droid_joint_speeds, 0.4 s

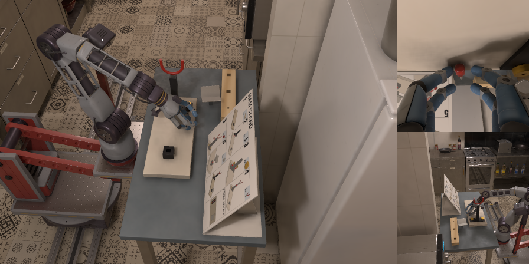R joints 23 -28 135 29 38 -133, 663 -72 55, 67 4 -74, -5 100 0, 30, tips 19 -23 147, 18 22 147, -18 22 147, -18 -21 146. Torso joints 89. Base. Camera 784 -1029 1121, -6 64 -76, 100 7 -2

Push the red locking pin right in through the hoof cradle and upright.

[0.07, -0.05, 0.09, 0.26, -0.08, -0.27, 0.77, 0.000, 0.004, 0.000, 0.000, 0.000, 0.000, 0.000, 0.000, 0.000, 0.000, 0.000, 0.000, 0.000, 0.000, 0.000, 0.000]
